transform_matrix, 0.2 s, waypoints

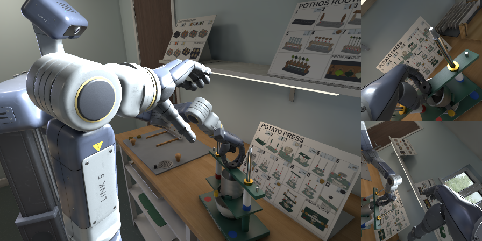R 321 -358 539, 67 23 -71, 36 73 58, 96, tips 15 -12 123, 21 106 124, 4 106 125, -13 107 122, -28 104 102. L 537 -124 231, 0 1 -100, -100 6 1, 19, tips 12 -31 123, 23 -68 125, 6 -61 123, -10 -41 57, -22 -41 52. Base. Camera 192 -740 675, 25 90 -37, 96 -29 -6
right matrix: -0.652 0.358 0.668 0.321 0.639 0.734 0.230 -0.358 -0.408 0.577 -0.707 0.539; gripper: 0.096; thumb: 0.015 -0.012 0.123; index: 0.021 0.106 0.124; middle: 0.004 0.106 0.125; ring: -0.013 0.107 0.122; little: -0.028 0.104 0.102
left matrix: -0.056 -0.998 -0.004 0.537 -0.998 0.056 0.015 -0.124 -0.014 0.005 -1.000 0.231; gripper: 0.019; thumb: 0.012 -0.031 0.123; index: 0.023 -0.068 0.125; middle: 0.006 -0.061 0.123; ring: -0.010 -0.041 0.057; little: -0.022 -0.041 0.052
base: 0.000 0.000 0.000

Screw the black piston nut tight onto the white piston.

right matrix: -0.651 0.360 0.668 0.321 0.639 0.735 0.227 -0.360 -0.409 0.575 -0.709 0.539
left matrix: -0.734 -0.679 -0.004 0.536 -0.679 0.734 0.003 -0.128 0.001 0.005 -1.000 0.231; gripper: 0.000; thumb: 0.016 -0.051 0.116; index: 0.022 -0.051 0.120; middle: 0.006 -0.054 0.120; ring: -0.011 -0.044 0.056; little: -0.021 -0.041 0.052
base: 0.000 0.000 -0.001
